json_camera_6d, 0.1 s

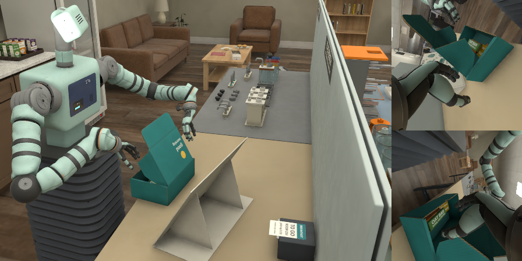R -244 122 1490, 53 77 36, 12 -49 87, 59, tips 13 4 105, 18 75 105, 3 75 106. L -17 26 1687, 32 92 21, 32 -31 90, 47, tips 13 -9 104, 18 -69 105, 3 -69 105. Base. Camera 878, -1 -91 -41
{"right": {"position": [-0.244, 0.122, 1.490], "rotation": [-0.840, 0.417, 0.347, 0.116, -0.486, 0.866], "gripper": 0.059, "thumb": [0.013, 0.004, 0.105], "index": [0.018, 0.075, 0.105], "middle": [0.003, 0.075, 0.106]}, "left": {"position": [-0.017, 0.026, 1.687], "rotation": [-0.893, 0.221, 0.391, 0.316, -0.310, 0.897], "gripper": 0.047, "thumb": [0.013, -0.009, 0.104], "index": [0.018, -0.069, 0.105], "middle": [0.003, -0.069, 0.105]}, "base": [0.000, 0.000, 0.000]}

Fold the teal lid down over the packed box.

{"right": {"position": [-0.248, 0.125, 1.507], "rotation": [-0.893, 0.330, 0.306, 0.132, -0.458, 0.879], "gripper": 0.067, "thumb": [0.013, -0.002, 0.105], "index": [0.018, 0.081, 0.105], "middle": [0.003, 0.081, 0.106]}, "left": {"position": [0.011, 0.032, 1.676], "rotation": [-0.938, 0.096, 0.332, 0.281, -0.348, 0.894], "gripper": 0.054, "thumb": [0.013, -0.004, 0.104], "index": [0.018, -0.074, 0.105], "middle": [0.003, -0.074, 0.105]}, "base": [0.000, 0.000, 0.000]}
